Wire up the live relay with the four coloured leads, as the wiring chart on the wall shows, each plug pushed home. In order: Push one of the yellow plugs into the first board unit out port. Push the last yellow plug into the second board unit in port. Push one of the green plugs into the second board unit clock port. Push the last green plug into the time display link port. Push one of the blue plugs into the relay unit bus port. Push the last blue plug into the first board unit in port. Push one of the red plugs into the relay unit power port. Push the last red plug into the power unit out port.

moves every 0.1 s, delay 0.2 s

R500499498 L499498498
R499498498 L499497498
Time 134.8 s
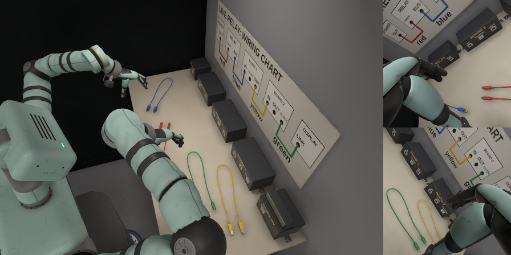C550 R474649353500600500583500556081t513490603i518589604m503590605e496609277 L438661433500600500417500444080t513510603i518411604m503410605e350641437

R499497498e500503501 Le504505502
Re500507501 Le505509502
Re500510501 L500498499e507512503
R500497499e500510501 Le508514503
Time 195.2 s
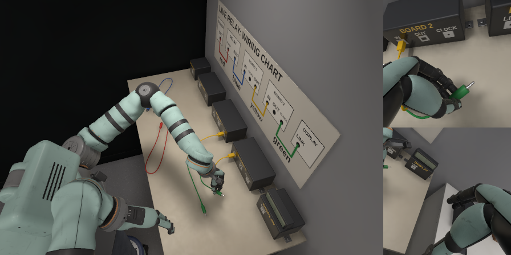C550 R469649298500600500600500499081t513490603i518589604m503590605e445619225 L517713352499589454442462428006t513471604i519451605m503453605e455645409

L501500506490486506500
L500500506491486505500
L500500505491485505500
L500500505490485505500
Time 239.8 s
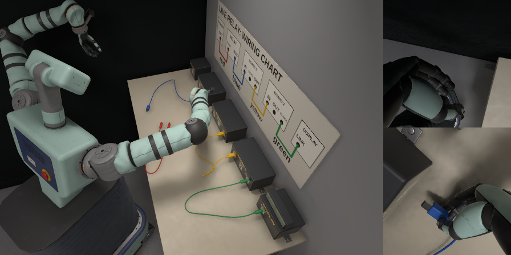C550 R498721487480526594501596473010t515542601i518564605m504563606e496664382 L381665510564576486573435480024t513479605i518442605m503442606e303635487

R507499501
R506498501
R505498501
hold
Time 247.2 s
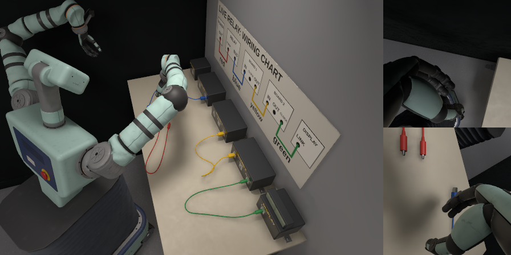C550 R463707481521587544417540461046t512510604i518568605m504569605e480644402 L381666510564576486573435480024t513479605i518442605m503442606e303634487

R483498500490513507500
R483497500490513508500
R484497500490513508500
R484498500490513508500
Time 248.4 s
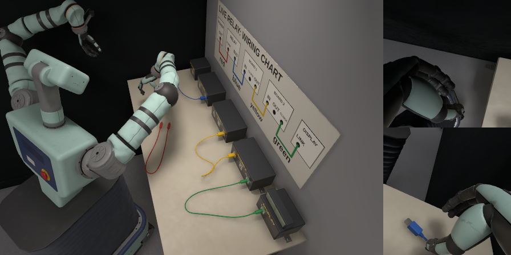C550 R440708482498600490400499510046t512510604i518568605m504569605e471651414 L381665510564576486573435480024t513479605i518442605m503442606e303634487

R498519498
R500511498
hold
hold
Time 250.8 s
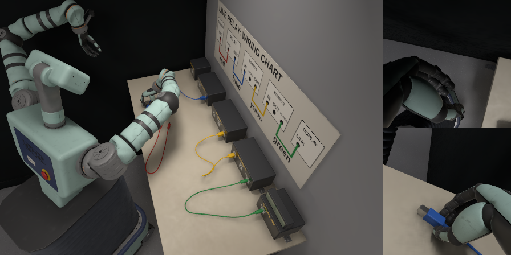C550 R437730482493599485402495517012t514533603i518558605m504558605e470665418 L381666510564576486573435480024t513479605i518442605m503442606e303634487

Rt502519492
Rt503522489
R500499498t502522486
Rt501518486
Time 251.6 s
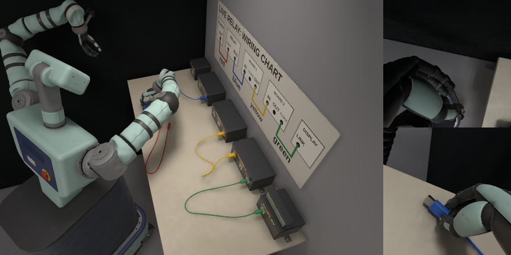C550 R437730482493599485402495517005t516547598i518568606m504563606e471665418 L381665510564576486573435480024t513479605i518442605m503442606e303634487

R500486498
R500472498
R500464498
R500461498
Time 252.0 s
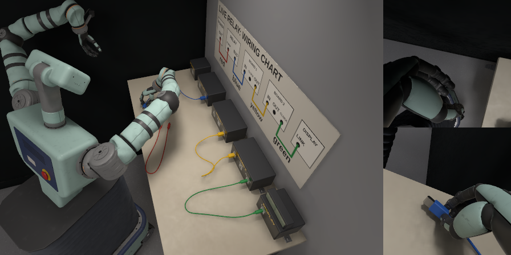C550 R437726482493599486402495517005t515548597i518568606m503563606e471663418 L381666510564576486573435480024t513479605i518442605m503442606e303634487

R501460497501498499500
R503462495502496498500
R508470493505492496500
R512480491508489494500
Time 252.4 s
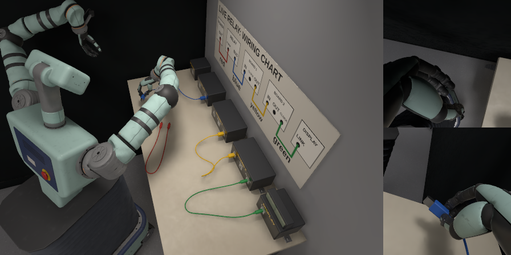C550 R438710482494599487401496515005t515548597i518568606m503563606e470654416 L381665510564576486573435480024t513479605i518442605m503442606e303634487

R513489489509487493500
R514494488509486492500
R514497489509486492500
R514498489510487492500
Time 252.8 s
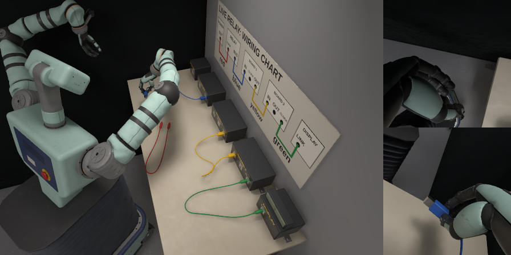C550 R443703479505600499400505498005t515548597i518568606m503563606e472647412 L381666510564576486573435480024t513479605i518442605m503442606e303634487

R514498489510487492500
R514499489509486492500
R514499489509486492500e505492489
R514498489509487493500e506492487
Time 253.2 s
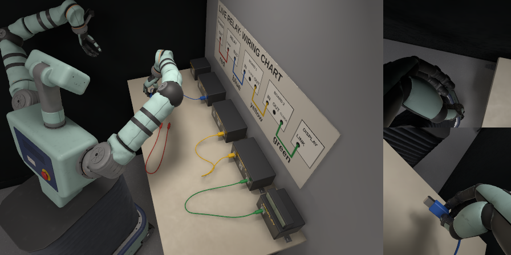C550 R451702475517597518405521477005t515548597i518568606m503563606e477642404 L381665510564576486573435480024t513479605i518442605m503442606e303634487

R514498489509487493500
R514499489509486492500
R515499489510486492500
R515499489510487492500
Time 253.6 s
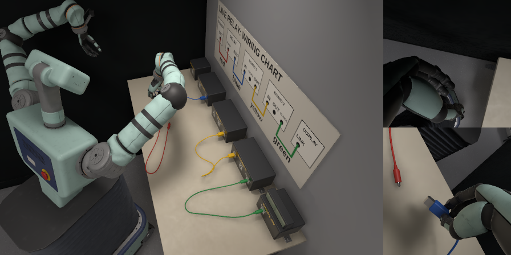C550 R456702471521592534413534464005t515548597i518568606m503563606e479638399 L381665510564576486573435480024t513479605i518442605m503442606e303634487

R515499489509487492500
R515499490509486492500
R515499490509486492500
R515499489509487492500
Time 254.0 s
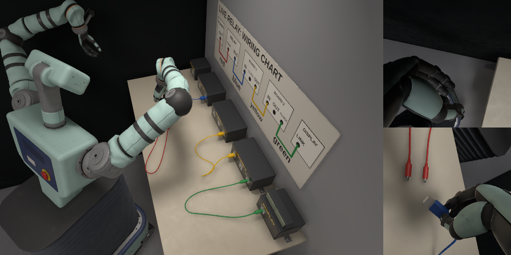C550 R463702468523582552427550453005t515548597i518568606m503563606e483637390 L381665510564576486573435480024t513479605i518442605m503442606e303634487

R515500489509487492500
R515500489510487492500
R515499490510487493500
R515499490509486493500
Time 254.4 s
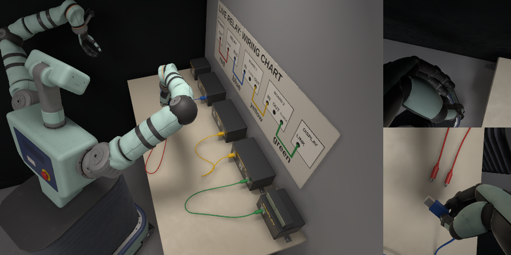C550 R470702464520571568445565448005t515548597i518568606m503563606e487636381 L381665510564576486573435480024t513479605i518442605m503442606e303634487

R516500490509486492500
R516499490509487492500
R515499490510487492500
R515500490510487492500
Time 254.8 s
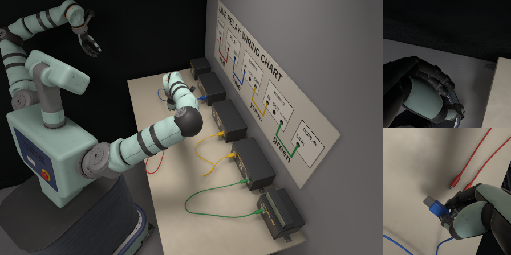C550 R477702460512558580464578449005t515548597i518568606m503563606e491638371 L381665510564576486573435480024t513479605i518442605m503442606e303634487

R516500490509487492500
R516499490509486492500
R516499490510486493500
R516500491510487493500
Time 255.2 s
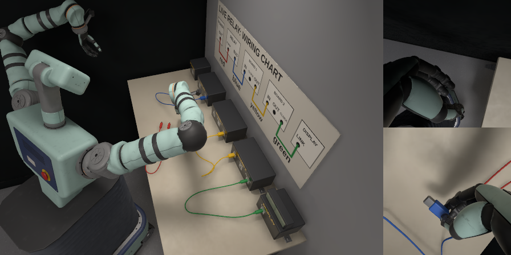C550 R483702457500545589484588456005t515548597i518568606m503563606e494642360 L381665510564576486573435480024t513479605i518442605m503442606e303634487

R516503491509487492500
R516507491509487492500
R515516493509489493500
R514526495507491495500e504513498
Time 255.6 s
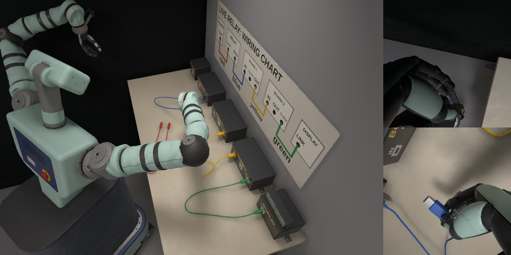C550 R490703453485532594503595468005t515548597i518568606m503563606e495647350 L381665510564576486573435480024t513479605i518442605m503442606e303634487

R511535497504495497500e504510508
R508536500e505511513
R510524502
R512509503500500500500
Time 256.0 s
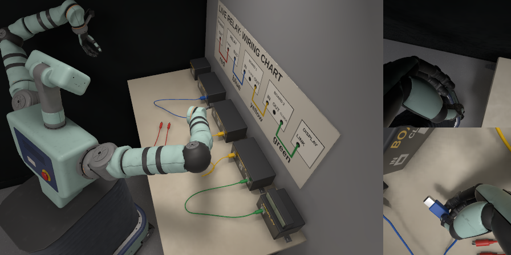C550 R496716452477525594512597477005t515548597i518568606m503563606e497652348 L382666510564576486573435480024t513479605i518442605m503442606e303635487

R508501501
hold
hold
hold
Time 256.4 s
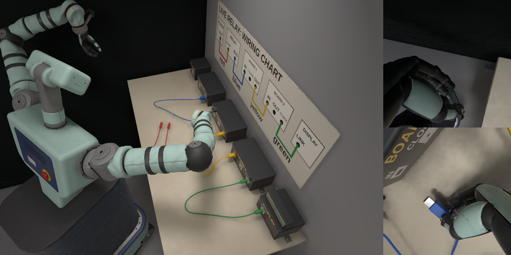C550 R500721453476525594512597477005t515548597i518568606m503563606e498655351 L382665510564576486573435480024t513479605i518442605m503442606e303635487

hold
R499498500
R498498501
hold
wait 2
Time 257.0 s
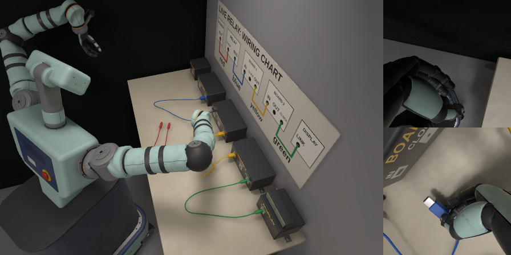C550 R500721453477525594512597477005t515548597i518568606m503563606e498655351 L382665510564576486573435480024t513479605i518442605m503442606e303635487

R509498503495501500500
R518496507490503500500
R521496509488504500500
R521496509489504500500
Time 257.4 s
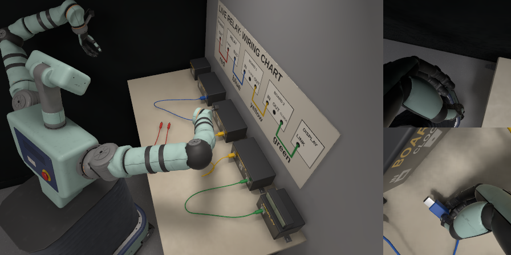C550 R503721454478530593512595472005t515548597i518568606m503563606e498655353 L381665510564576486573435480024t513479605i518442605m503442606e303635487

R517496506494502500500
R511497503498501499500
R508498502
R507498501
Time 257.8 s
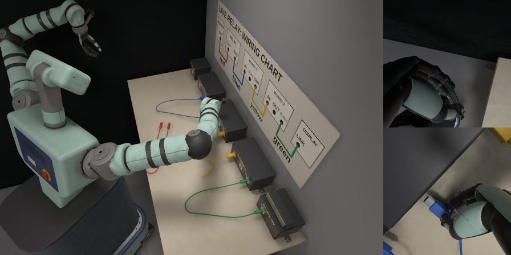C550 R511720458481542589510591460005t515548597i518568606m503563606e498654361 L382666510564576486573435480024t513479605i518442605m503442606e303635487

hold
hold
hold
hold
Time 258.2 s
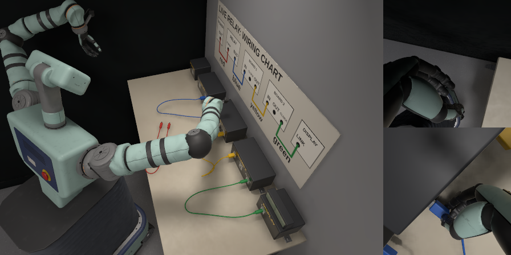C550 R513720458481542589510591459005t515548597i518568606m503563606e498655362 L381665510564576486573435480024t513479605i518442605m503442606e303635487

hold
Rt500497503i500492499m500497499
Rt502495504i500486499m500487499
Rt503494505
R500498500i500489499
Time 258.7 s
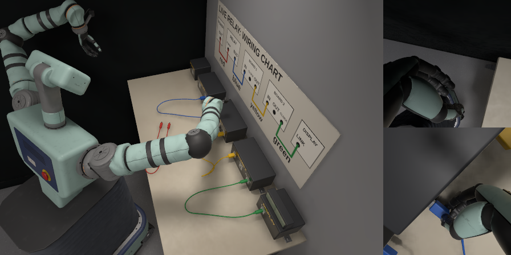C550 R513720458482542589510591459006t515547598i518568606m503563606e498655362 L381665510564576486573435480024t513479605i518442605m503442606e303635487

Rt501502500i500491499
Rt499510496i500492499m500494499
Rt497516491i500491498m500493498
Rt497520486i500490498
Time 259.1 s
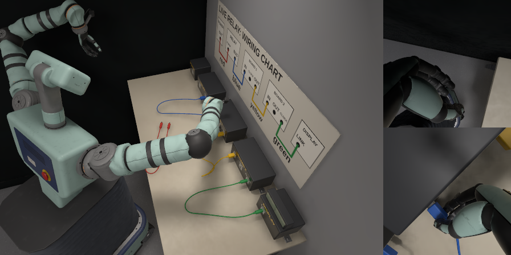C550 R514720458482542589510591459007t517539603i518562606m503555607e498655362 L381665510564576486573435480024t513479605i518442605m503442606e303635487

hold
Rt499507496
Rt500509495
Rt501511495
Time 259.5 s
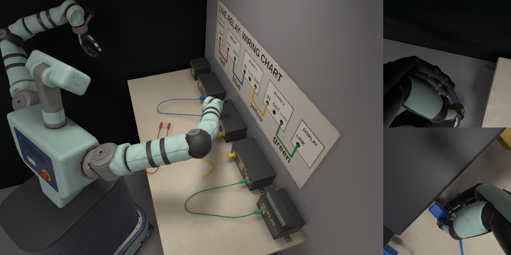C550 R514720458482542589510591459004t515543600i517564606m502555608e498655362 L381665510564576486573435480024t513479605i518442605m503442606e303635487

Rt501515493
Rt501518491m501494498
R501500499t501521488
R503502499t501523486
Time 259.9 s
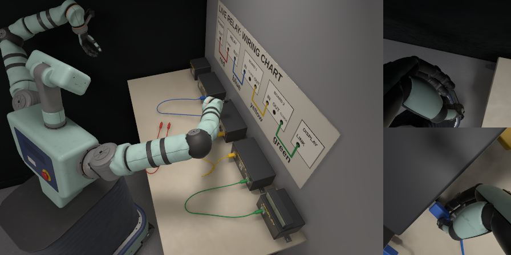C550 R514720458482542589510591460004t515542601i517564606m502555607e498655362 L381665510564576486573435480024t513479605i518442605m503442606e303635487

R504502499t502523484
R506500500t504523483m501490497
R507499501t506522483
R507499501
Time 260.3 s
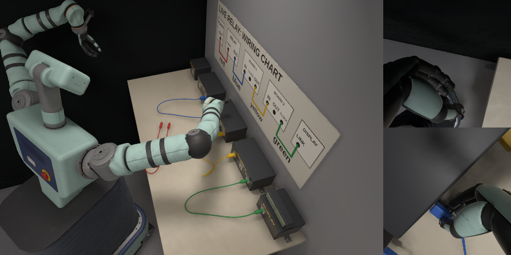C550 R514721458482542589511591460004t513545600i517565606m502558608e498655363 L381665510564576486573435480024t513479605i518442605m503442606e303635487

R508499502
R510500502
Rt507498501
Rt512496501
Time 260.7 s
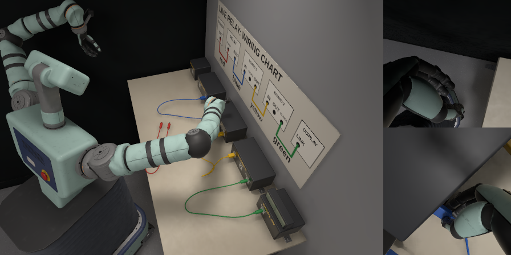C550 R516721459481542589510591459003t511547598i517567606m502559609e498656364 L381665510564576486573435480024t513479605i518442605m503442606e304635487

Rt516497500
Rt516503497m501493497
Rt509510495
R503496498t499516493m501497499
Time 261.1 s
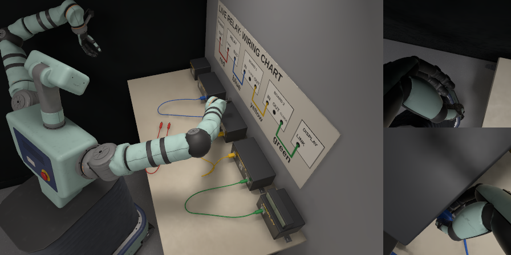C550 R517722459481542589510591459005t519539601i517561606m502553608e498657364 L381666510564576486573435480024t513479605i518442605m503442606e304635487

R501497497
R500498496
R498498496t491507497
R497498496t488510495
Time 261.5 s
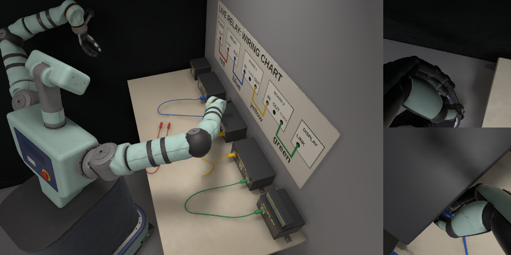C550 R517721460482542589510591460004t525541601i517562606m502554608e498656364 L381665510564576486573435480024t513479605i518442605m503442606e304635487

Rt488513493
Rt492516490
Rt494519488m501494498
Rt496521486
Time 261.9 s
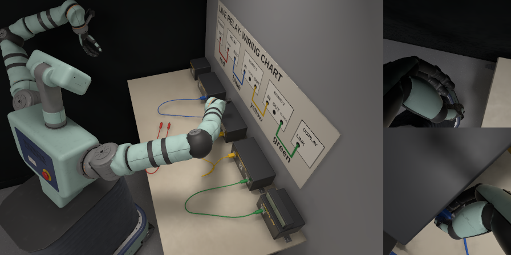C550 R517722459482542589511591460004t518541601i518562606m502554608e498656363 L382666510563576486573435480024t513479605i518442605m503442606e303635487

Rt496488503i500491499m501501497 L498498498
Rt497466504i500495498m501508497 L498498496
Rt497456502i499500498m501512496 L498498496
Rt499466500i499505498m501516496
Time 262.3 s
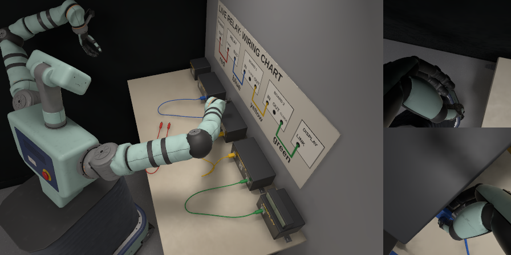C550 R516721459482542589511591460005t515543600i518564606m503556608e498656363 L381665510564576486573435480024t513479605i518442605m503442606e303635487

R499497494t500489500i499506499m500509499
R499497486t501503501i499505500m500503501
R494492481t501507501i500503501m500499502
R487480481i500501501m500498501
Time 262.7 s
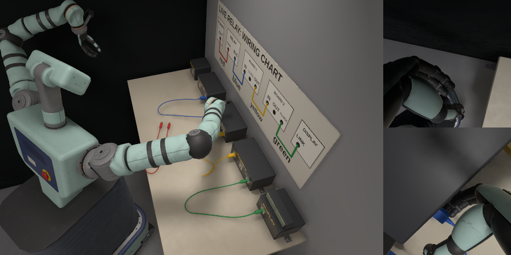C550 R516721458482542589511591460053t512503603i518566604m504570603e498656362 L381665509564576486573435480024t513479605i518442605m503442606e303635487

R480469483498500499500e494482483
R475464484496500497500
R473463482493501495500
R474465479490502493500
